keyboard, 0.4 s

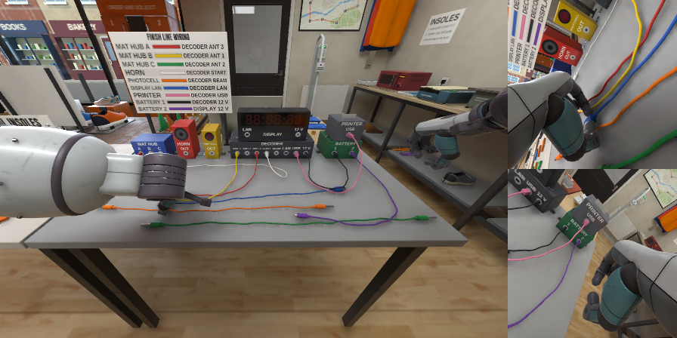R 500 253 431, 26 96 10, 0 -10 100, 5, tips 24 40 133, 26 77 136, 9 54 93. L -279 390 389, -49 87 2, 11 8 -99, 1, tips 23 -44 132, 27 -76 135, 9 -55 80. Base. Head 0 33. Camera 397, 0 55 84, 100 0 0

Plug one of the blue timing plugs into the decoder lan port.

L> a51 r20 s9 x1 thumb 0 -1 0 index 0 1 0 middle 0 -1 -1
